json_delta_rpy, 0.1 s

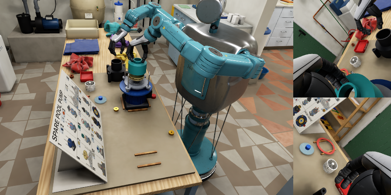R 427 -389 213, 0 0 -100, 100 0 0, 29, tips 15 25 124, 24 69 126, 7 69 125. L 451 -131 286, 0 0 -100, -64 77 0, 37, tips 15 -17 124, 24 -69 125, 6 -69 125. Base. Camera 954 649 735, -48 -65 -59, -83 55 7

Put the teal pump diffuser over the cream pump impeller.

{"left": {"position": {"x": 0.1, "y": -1.0, "z": -6.3}, "grip": 0.23}}
